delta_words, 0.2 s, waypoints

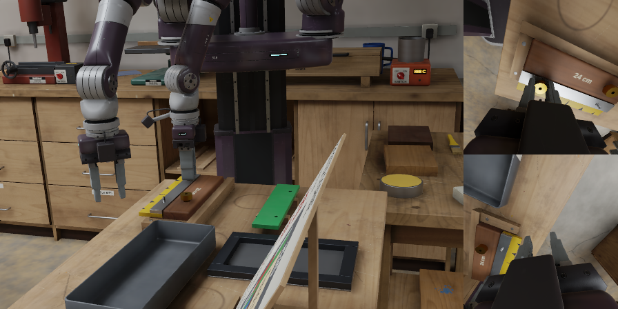R -265 387 1079, 0 100 0, -95 0 -32, 38. L -122 421 1293, 0 100 0, -8 0 -100, 24. Base. Camera 478, -1 28 96, 100 5 0

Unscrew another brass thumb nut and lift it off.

R right 0 L left 1 down 1 away 1 ccw 26 open 11 B500500500
